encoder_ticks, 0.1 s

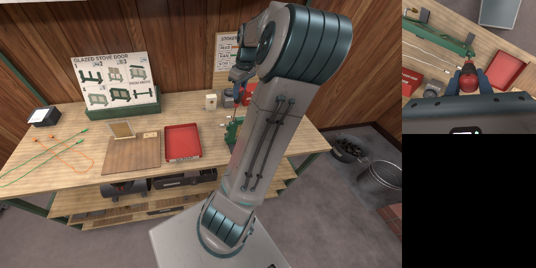R joints 63 18 31 97 -10 69 -43, 427 -300 351, -1 0 -100, -21 98 0, 31. Torso joints 590. Base. Head -28 50. Camera -10 114 777, 57 -30 -77, -47 -88 0
2770,2252,2396,3151,1934,2828,1563,31,590,0,0,2048,1729,2616

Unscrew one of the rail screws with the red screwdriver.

2811,2258,2449,3162,1912,2813,1237,21,589,0,0,2048,1729,2616
